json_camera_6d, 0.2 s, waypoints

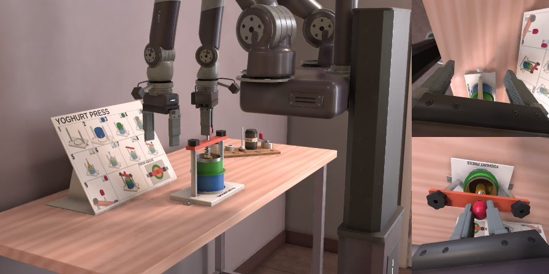R 4 -21 1645, 0 98 21, -22 21 -95, 26. L -118 4 1460, 0 98 20, -69 -14 71, 94. Base. Camera 506, 0 -98 -20
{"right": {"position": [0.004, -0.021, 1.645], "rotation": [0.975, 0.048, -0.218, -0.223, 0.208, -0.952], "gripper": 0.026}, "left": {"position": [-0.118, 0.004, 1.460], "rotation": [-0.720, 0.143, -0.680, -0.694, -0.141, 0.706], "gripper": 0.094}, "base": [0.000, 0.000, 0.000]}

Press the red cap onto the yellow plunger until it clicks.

{"right": {"position": [0.005, -0.014, 1.647], "rotation": [0.975, 0.039, -0.220, -0.223, 0.205, -0.953], "gripper": 0.000}, "left": {"position": [-0.120, 0.004, 1.461], "rotation": [-0.723, 0.139, -0.676, -0.690, -0.140, 0.710], "gripper": 0.094}, "base": [0.000, 0.001, -0.001]}
